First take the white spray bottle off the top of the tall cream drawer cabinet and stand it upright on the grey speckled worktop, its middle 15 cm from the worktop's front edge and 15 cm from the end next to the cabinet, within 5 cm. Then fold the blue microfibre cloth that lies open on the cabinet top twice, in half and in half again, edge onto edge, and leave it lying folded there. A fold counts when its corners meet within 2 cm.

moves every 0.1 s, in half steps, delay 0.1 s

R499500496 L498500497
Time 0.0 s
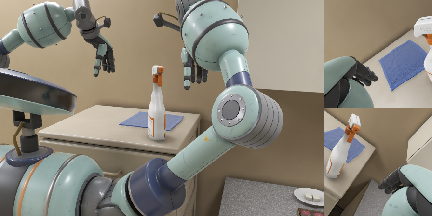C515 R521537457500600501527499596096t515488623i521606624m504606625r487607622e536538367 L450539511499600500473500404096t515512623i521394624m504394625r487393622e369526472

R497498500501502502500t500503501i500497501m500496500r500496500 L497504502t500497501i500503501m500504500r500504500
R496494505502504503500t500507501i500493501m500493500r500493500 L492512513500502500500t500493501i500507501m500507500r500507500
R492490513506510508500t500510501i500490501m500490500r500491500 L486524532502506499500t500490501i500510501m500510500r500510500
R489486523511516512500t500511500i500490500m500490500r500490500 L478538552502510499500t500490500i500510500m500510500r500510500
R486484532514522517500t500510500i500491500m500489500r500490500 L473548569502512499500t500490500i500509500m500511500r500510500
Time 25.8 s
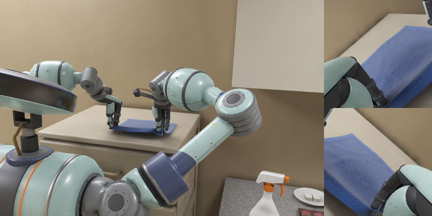C515 R498591518501600505507495600002t516541622i520558625m504557624r488554621e546550422 L454592531502600504452505412000t515463624i522449626m504449624r488453622e358549496

R500500500
hold
hold
R498496494 L498496494
R498496494
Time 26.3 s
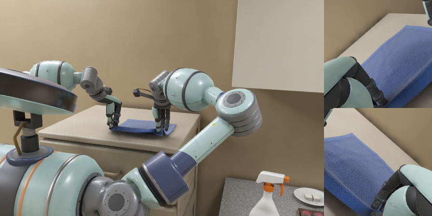C515 R499591518500600504507496600002t516541622i520558625m504557624r488554621e546550422 L454592531502600504452504412000t515463624i522449626m504449624r488453622e358549496

R499496496 L499496496
hold
hold
hold
hold
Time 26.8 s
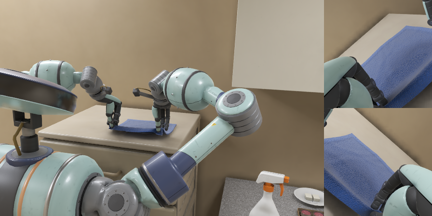C515 R498590518500600504507496600002t516541622i520558625m504557624r488554621e546550422 L454592531502600504452504412000t515463624i522449626m504449624r488453622e358549496

R505488514503500500500 L505488514503500498500
R512480533506500498500 L514478537506500498500
R520474555510500497500 L521474561509502499500
R526476567512502496500e481510556 L528476573510502497500
R528486573512502496500 L529486578512502496500
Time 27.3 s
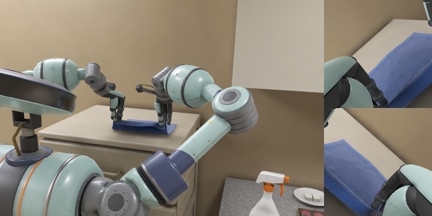C515 R502586526502600509507491599002t516541622i520558625m504557624r488554621e545549425 L458588540503600508452509413000t515463624i522449626m504449624r488453622e361549497

R528500573512500496500 L527498579514500495500e551528520
R526516567512500496500 L526516575512500496500e551536523
R523526560512502496500t501510497 L523524567511500495500e547540525
R517532547510502497500 L518532553509502496500
R512530533507500500500i500491497m500497499 L514532537508502497500
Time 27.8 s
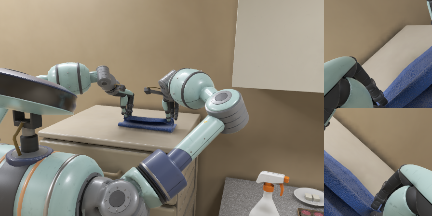C515 R509589545505598519508481598001t516542622i520558625m504558624r488554621e542552434 L465590561507598518452519414000t515463624i522449626m504449624r488453622e370554500

R506518515504500499500r500499500 L507520517
Ri500490497
Rm501496499
Rt500510496
Rt500511496i499490497
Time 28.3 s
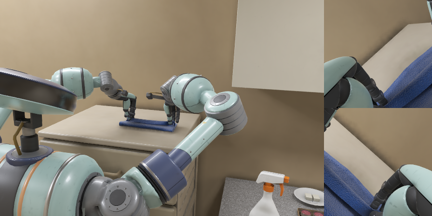C515 R510593549505598521508479597001t517541622i521558625m504557624r488553621e542554437 L467594565508598520451521415000t515463624i522449626m504449624r488453622e372557502

Rr500499500
R499500498m500496499 L499500498
R500500497i499489496 L499500498
R499500496t500512495r500499500 L498500497
Rm500496498
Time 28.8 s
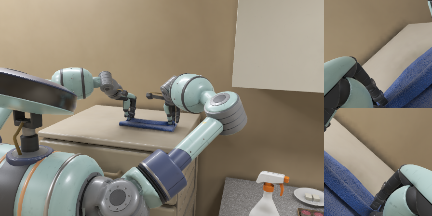C515 R510593549505598521508479597001t516541623i520557626m504556625r488552621e542554437 L467594565508598520451521415000t515463624i522449626m504449624r488453622e372557502

Ri500489496
hold
Rt500510497i500491497m500498499r500501500 L498498497t501484495i498510496m501501499r500498500
R498496497t499500500i500499499m500504500r499508501 L498496497501498502500t500495497i499499499m500493500r499489501
R497492492502500499500t499489501i500508499m500510500r500513500 L497494492503498500500t500508500i500486500m500487501r500485500
R495490489504500499500t499484501i500510499m500511500 L498492487t500512500i500483500m500487501r500484500
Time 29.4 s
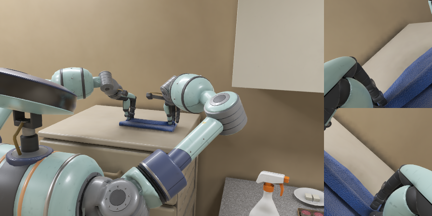C515 R510593549505598521508479597004t516540623i521558625m504559625r487556622e542554437 L467594565507598521452521415002t514464624i521448626m504445624r487447622e373557502

R494490485504500499500t499485501i500510500r500509500 L497490482504500499500t500513501i500482499m500488501r501491499
R493494483504500499500t500493501i500505501r500506500 L497492482506500498500t500507500i500491499r500492500
R494498485504500499500 L497498485r500495500
R495504489503500498500 L497504490503500498500i500501500
R497504500506500498500i500499500 L502504496506500498500
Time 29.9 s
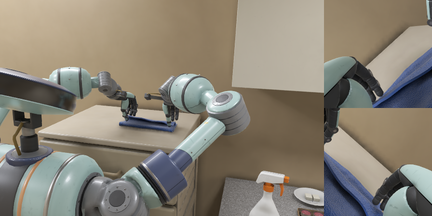C515 R509591547506597525508475596029t515525625i521569626m504568625r488568622e543553434 L466592562508597524452525416030t515476624i521430625m504430626r488431622e371556502

R501502509508500497500 L505502507508500497500
R505500521508500497500 L508500519509500499500
R511498532509500496500 L511498532509500499500
R512498541510500497500 L512498541510500497500e537524510
R513498542512500496500 L510498542512500496500
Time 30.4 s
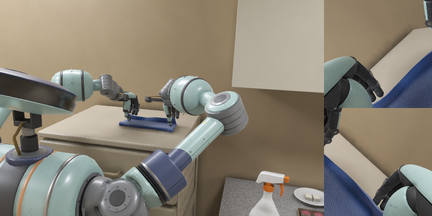C515 R511592553509594532507468594028t515525625i521568626m504568625r488569621e542554436 L468593568510595531453532418030t515476624i521431625m504430626r488431622e372557502

R511496539514500495500 L511496539514500495500
R509494533515500497500 L511494532514500495500
R507488527515500497500 L509488526515500494500
R508480521514500495500 L507480520515500497500
R504472512514500495500e488516528 L504472512514500495500
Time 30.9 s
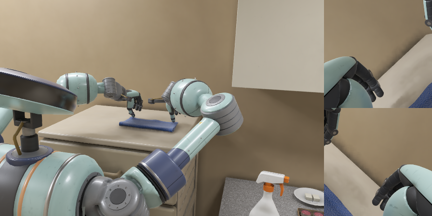C515 R514590563512590542506457590028t515525625i521568626m504568625r488569621e540556441 L472591579514590542454543422030t515476624i521431625m504430626r488430622e376560504

R501464504512500496500 L501462504512500496500
R499460491509500499500 L497462495509504499500
R495458476 L497468485505510504500
R503460456494500502500 L492480479503518508500e501504502
R520462439483498504500 L491484474503526510500e492506503
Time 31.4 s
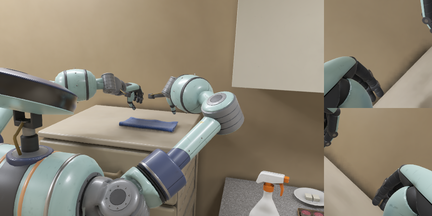C515 R514581563514586549505450587028t515525625i521568626m504568625r488569621e540555440 L472583579516586548450549428030t515476624i521431625m504430626r488430622e376558503

R537470432475496506500 L491488474504532512500e489514508
R549478431469494508500 L494494475505534514500e493520510
R554486432467494509500 L494504477503534515500
R554488434467494509500 L495506479503534515500
R551486437467496509500 L493506480503534515500
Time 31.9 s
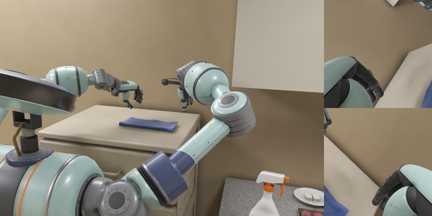C515 R525575545506596527504473596028t515525625i521568626m504568625r488569621e545553430 L471582574519587546427544448030t515476624i521431625m504430626r488430622e368558502

R541488441471496508500 L492506479503534515500
R532492452477496506500 L492506479505534514500
R524492465483496504500 L494506477505534514500
R514496478490498503500 L492506479503534515500
L493506480504534517500
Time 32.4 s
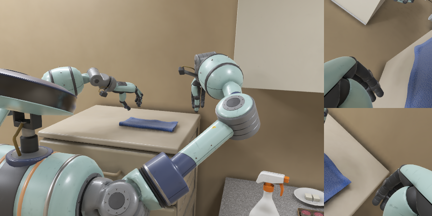C515 R534573533500600506501494600028t515525625i521568626m504568625r488569621e547554426 L469584570521588543410535474030t515476624i521431625m504430626r488430622e365563505

L495508479504534517500e530532515
L495506476503534515500e534528513
R499498496 L494504477503534515500e538528512
L494506477505534514500e541530512
L495506479505534514500e546524509
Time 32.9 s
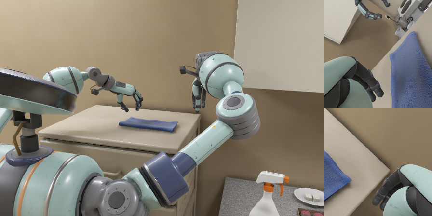C515 R535573533500600505501495600028t515525625i521568626m504568625r488569621e547553426 L468585565522589539403522504030t515476624i521431625m504430626r488430622e366568507

L495506479503534515500
L496506481503530515500
L496504483503522510500
L497500485502514506500
L496500491503510505500
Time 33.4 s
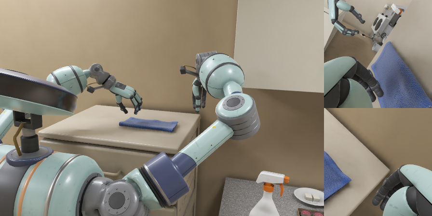C515 R535573533500600505501495600028t515525625i521568626m504568625r488569621e547553426 L468587562522591536405511530030t515476624i521431625m504430626r488430622e371571508

L495500493
hold
hold
L498498494
L498498494500500500500
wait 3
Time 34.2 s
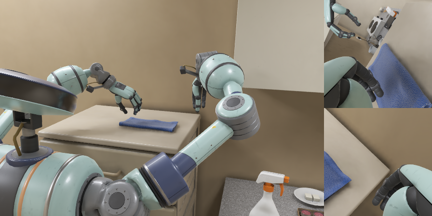C515 R535573533500600505501495600028t515525625i521568626m504568625r488569621e547553426 L467587561521591536406509533030t515476624i521431625m504430626r488430622e372571508

hold
R498498494 L500506493502500499500
L503516490506500498500
L506526491508500497500
L506530491509500496500
R499500496 L504528492507500495500
L502522496
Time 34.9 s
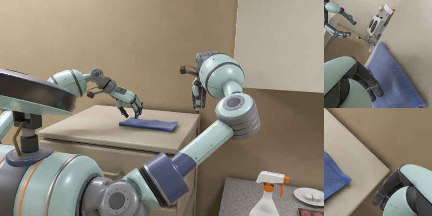C515 R534573532500600505501495600028t515525625i521568626m504568625r488569621e547553426 L469592560523589540406509534030t515476624i521431625m504430626r488430622e369574509

L502516499
L502512499
L502508499
L500506497
L500506497
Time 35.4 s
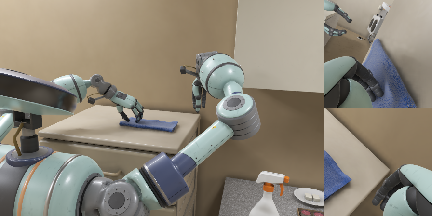C515 R535573532500600505501495600028t515525625i521568626m504568625r488569621e547553426 L469596561524588541406510534030t514476624i521431625m504430626r488430622e368576510

Lt501500501i500499500
L502506499
Lt502500501
hold
L499506498
Lt503500500i500499500
Lt502495500i500503500m500504500r500504500
Lt501494500i500505500m500506500r500505500
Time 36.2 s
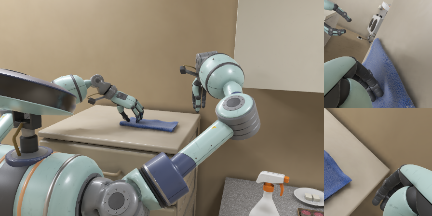C515 R534573532500600505501495600028t515525625i521568626m504568625r488569621e547554426 L470596561524588542406510534029t514475625i521431625m504430626r488430622e368576510

Lm500506500r500505500
Lt502495500i500505500m500506500r500506500
Lt502495500i500505500m500506500r500505500
Lt502495500i500506500m500506500r500506500
Lt502495500i500506500m500506500r500506500
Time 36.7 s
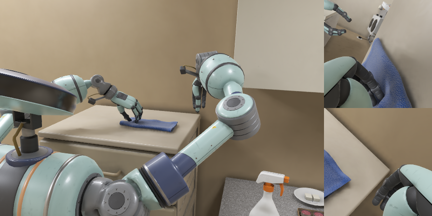C515 R535573532500600505501495600028t515525625i521568626m504568625r488569621e547554426 L470597561524588541406510534015t513468625i521436626m504439626r488439622e368576510

Lt502494500i500507500m500506500r500506500
Lt502494499i500507499m500507499r500506500
Lt502493499i500508499m500508499r500506500
Lt501497499i500508499m500509498r500506500
Lt502492498i500505498m501505497r500505499
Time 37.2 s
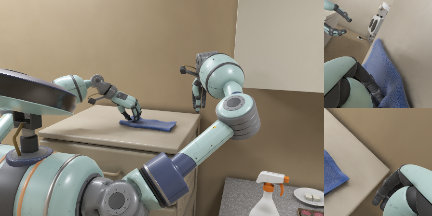C515 R535573532500600505501495600028t515525625i521568626m504568625r488569621e547553426 L470596561525588541406510534007t514466625i521443626m503445627r487448622e368576510

Lt502484496i500509497m501507496
Lt503477492i499511495m501508495
Lt503477492i499512496m501509496
Li499512495
hold
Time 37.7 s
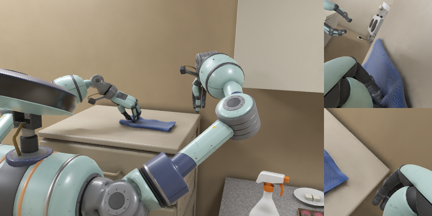C515 R534573532500600505501495600028t515525625i521568626m504568625r488569621e547554426 L470596561525588541406510534002t515463625i520445626m503447626r487453621e368576510

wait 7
L498504497
L500496497
L502488496
L505476494
L507470493
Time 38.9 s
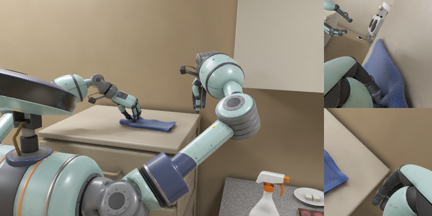C515 R535573532500600505501495600028t515525625i521568626m504568625r488569621e547554426 L470595561524588541406510534002t516463625i520445626m503447627r487453621e369576510

L507472490
L506482491
hold
L498496497
hold
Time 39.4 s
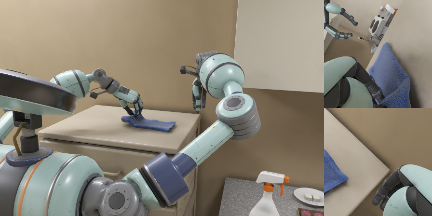C515 R535573532500600505501495600028t515525625i521568626m504568625r488569621e547553426 L472590560524588541406510534002t516463625i520445626m503447627r487453621e372574509

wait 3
L500498493
hold
L498498494
hold
hold
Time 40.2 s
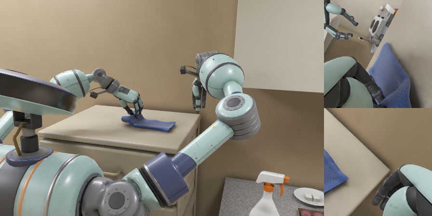C515 R535573532500600505501495600028t515525625i521568626m504568625r488569621e547553426 L472590560524588541406510534002t516463625i520445626m503447627r487453621e372573509

L512488489
L529478482
L550470474
L561470469e583482485
L569480465
L567496467
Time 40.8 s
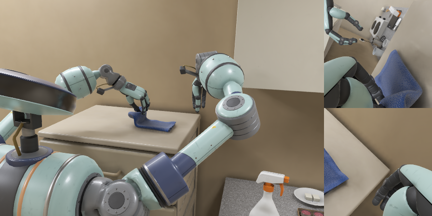C515 R535573532500600505501495600028t515525625i521568626m504568625r488569621e547553426 L481585557524588541406510534002t516463625i520445626m503447627r487453621e381570507

L564518469
L556528472
L544532479
L532528482
L513516488
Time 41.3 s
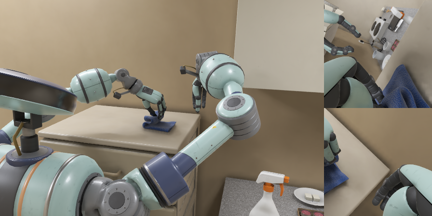C515 R535573532500600505501495600028t515525625i521568626m504568625r488569621e547553426 L497589551524588541406510534001t516463625i520445626m503447627r487453621e393570505

hold
hold
hold
L498500494
hold
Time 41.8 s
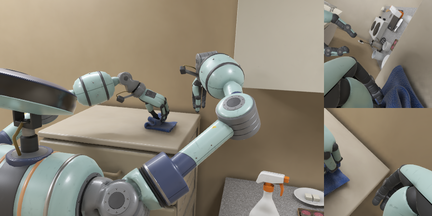C515 R534573532500600505501495600028t515525625i521568626m504568625r488569621e547553426 L499591550524588541406510534001t516463625i520445626m503447627r487453621e395571504

L499500496
hold
hold
hold
Lt501483494i500510497m501506497r500498501
L497496495t500496498i500499499m501495499r499488502
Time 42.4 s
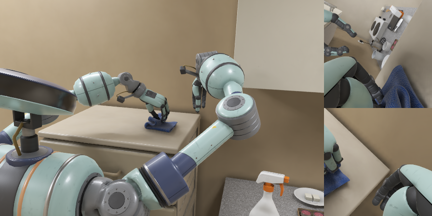C515 R535573532500600505501495600028t515525625i521568626m504568625r488569621e547553426 L500592550524588541406510534002t516463625i521445626m503447627r487453621e395571504

L494492495t499512500i500486500m500483499r499478501
L490488497499502496500t499517500i500486499m500486499r499475501
L484488499498500494500t499519500i500485499m500485499r501485499
L478490501499500491500t500510499i500492499m500492499
L476492500497500490500t500503500m500496500
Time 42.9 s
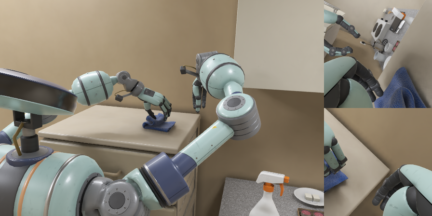C515 R535573532500600505501495600028t515525625i521568626m504568625r488569621e547553426 L498590550527588540407513534036t515479625i521428625m504428625r487427622e393571505

L478496501497500490500e491518509
L487502499496500491500t500499500
L497504495499500491500i500501501
L512504489499500491500
L527498486497500490500
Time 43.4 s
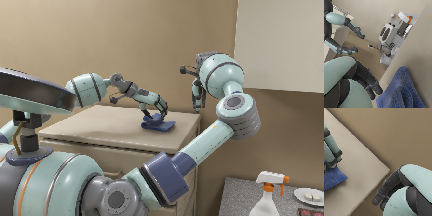C515 R535573532500600505501495600028t515525625i521568626m504568625r488569621e547553426 L495590551535586538408522534038t515480624i521426625m504426626r488426622e386574508

L540496481496500488500
L546496479496500488500
L548496478496500488500
L545496477496500488500
L542494480498498487500
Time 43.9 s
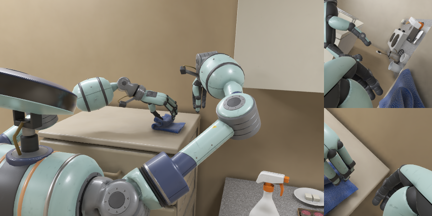C515 R535573532500600505501495600028t515525625i521568626m504568625r488569621e547553426 L507589547543583535411532533038t515480624i521427626m504426626r488426622e393577507

L536492482496498488500
L528482485497500490500e546510485
L521470485499500491500e543498484
L512454486e542488480
L503444488500500497500e544484479
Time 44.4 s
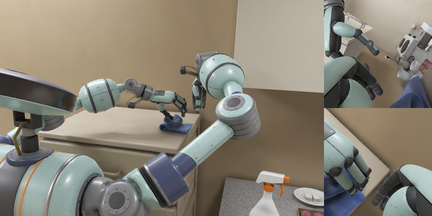C515 R535573533500600505501495600028t515525625i521568626m504568625r488569621e547554426 L516585545550580533414541532038t515480624i521427626m504426626r488426622e399577505

L494442482e533482481
L484448477501496502500
L459454470499488508500
L435460468498480514500
L418466468496474518500
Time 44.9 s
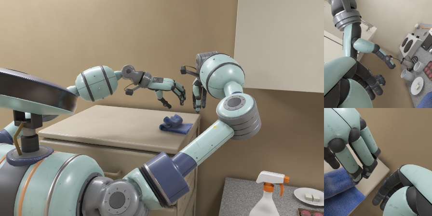C515 R535573533500600505501495600028t515525625i521568626m504568625r488569621e547553426 L512572541546582535412538527038t515480624i521427626m504426626r488426622e398568502

L413476469496472518500
L415482470495472521500e450450482
L414484473495472521500e456450477
L414482473494470522500
L416484472495472521500
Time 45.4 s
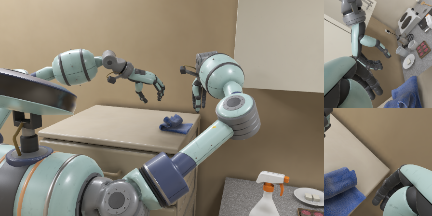C515 R535573532500600505501495600028t515525625i521568626m504568625r488569621e547553426 L489567535522589540403523502038t515480624i521427626m504426626r488426622e379550497

L424484473496474518500
L435486478496478515500
L455490485497484512500
L473494490499490508500
L488498494
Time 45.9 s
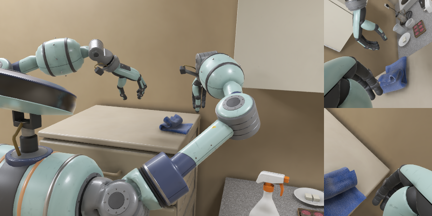C515 R534573532500600505501495600028t515525625i521568626m504568625r488569621e547553426 L472564530502592539402510482038t515480624i521427626m504426626r488426622e369541490

hold
hold
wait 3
L498498494
hold
hold
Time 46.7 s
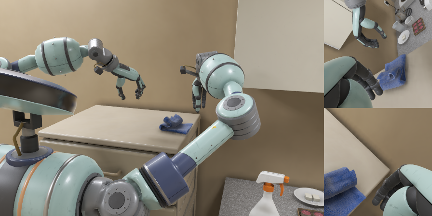C515 R535573532500600505501495600028t515525625i521568626m504568625r488569621e547553426 L471564530500592539402509481038t515480624i521427626m504426626r488426622e368540490

hold
R489508505500504500500t500497500i500503500m500503501r500503500 L489506495494498499500e508512511
R477518516499510498500t500494500i500507500m500506501r500507500 L478516494487494499500
R464530528497514500500t500492500i500508500m500508500r500508500 L461528494480490500500
R457536536497514500500i500506500r500506500 L445540495474486499500
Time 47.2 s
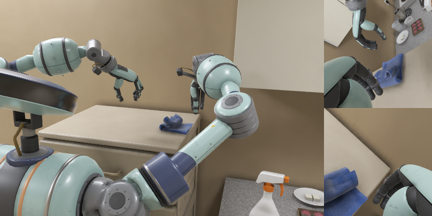C515 R532576535500600505505495600037t515521625i521573626m504573626r488574622e546553427 L468566529500594534403508478038t515480624i521427626m504426626r488426622e366540489

R462544532497512500500 L435546495470484497500
R471544521499510498500e480518551 L435548492468484496500
R483544507e490522541 L440546491469484498500e461536521
R490542500 L449540490472486498500e468532518
R495538496 L461528491479490498500
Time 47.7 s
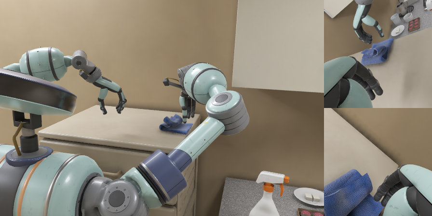C515 R524587542501600503514497599046t515517625i521577626m504577625r488578622e543553434 L452579527499600508407502463038t515480624i521427626m504426626r488426622e353546493

R495534496 L474520494487492499500
R496520498 L488508497494496499500
L495502496
hold
hold
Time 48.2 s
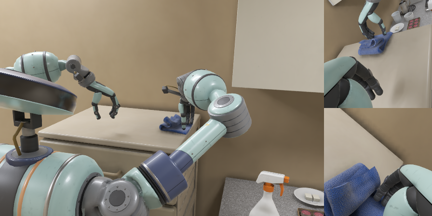C515 R524593542501600503514497599046t515517625i521577626m504577625r488578622e544555434 L448583526500600499409500459038t515480624i521427626m504426626r488426622e347549493

hold
hold
L499498498
hold
hold
hold
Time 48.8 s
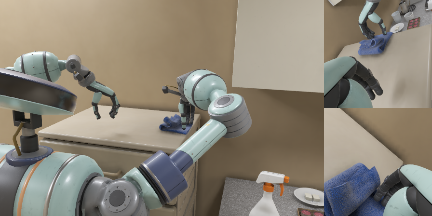C515 R524593542501600503514497599046t515517625i521577626m504577625r488578622e544555434 L448582526500600500409500459038t515480624i521427626m504426626r488426622e347549493

hold
R498502494
R499506496
R499506496
R499504496
R499502496
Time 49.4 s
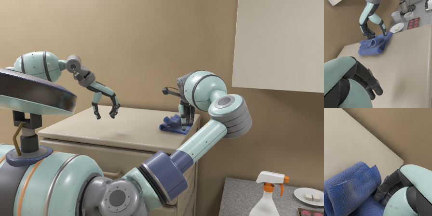C515 R524594542501600503514497599046t515517625i521577626m504577625r488578622e544555434 L448582526500600500409500459038t515480624i521427626m504426626r488426622e347549493

R499502496
R499502496
R498504497
R493504497
R489504498t500500499
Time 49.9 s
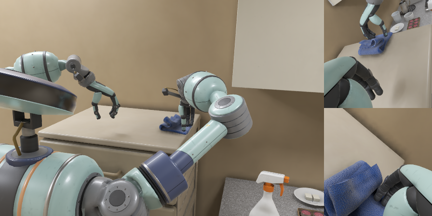C515 R524595542501600503514497599046t515516625i521577626m504577625r488578622e544556434 L448582526500600500409500459038t515480624i521427626m504426626r488426622e347549493

R481502501
R475502503
R469502505m500501500
R465502506t501499500
R463502507
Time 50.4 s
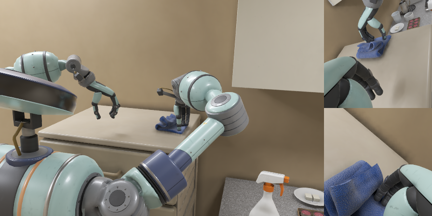C515 R518595544501600503514497599046t515517624i521577626m504577625r488578622e542555436 L448582526500600500409500459038t515480624i521427626m504426626r488426622e347549493

R463502507t501499501
R466502504
R471502504t501500501
R477502502m500501501
R484502502i500500499
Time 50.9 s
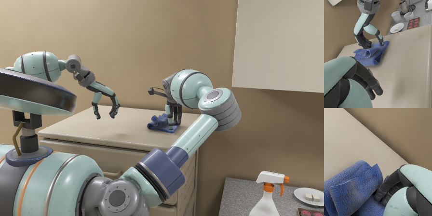C515 R510595546501600503514497599046t514516625i521577626m504577625r488578622e538552440 L448582526500600500409500459038t515480624i521427626m504426626r488426622e347549493

R490502500
Rt502500500
hold
Ri500500501
Re503538532 Lt499508500i500495500m500505500r500505500
Lt498514501i500492501r498506499
